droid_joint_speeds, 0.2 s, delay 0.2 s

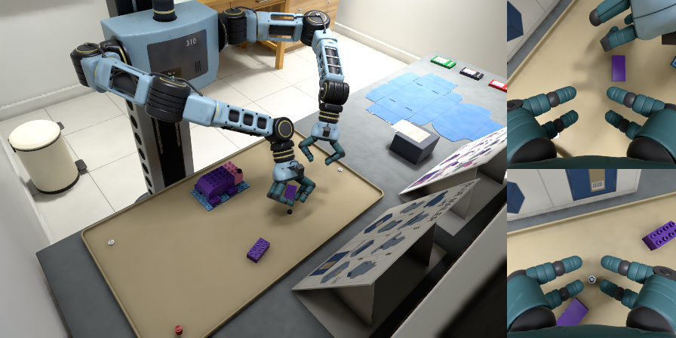R joints 94 -10 -120 62 -113 66 10, 607 48 58, 60 -16 -78, -26 -96 0, 21, tips 19 -18 109, 19 19 109, -19 18 109, -19 -18 109. L joints 93 59 -105 98 -80 49 -110, 550 200 89, 29 -41 -86, -82 -58 0, 34, tips 19 25 110, 19 -25 110, -19 -25 110, -19 26 110. Torso joints 617. Base. Camera 987 -468 805, -53 48 -70, 64 77 4

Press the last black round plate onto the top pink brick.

[-0.19, -0.08, -0.09, -0.20, -0.08, -0.12, 0.01, 0.82, 0.000, 0.000, 0.000, 0.000, 0.000, 0.000, 0.000, 0.000, 0.000, 0.000, 0.000, 0.000, 0.00, 0.00, 0.00, 0.00, 0.00, 0.00, 0.00, 0.69, 0.000, 0.000, 0.000, 0.000, 0.000, 0.000, 0.000, 0.000, 0.000, 0.000, 0.000, 0.000, 0.000, 0.000, 0.000, 0.00]
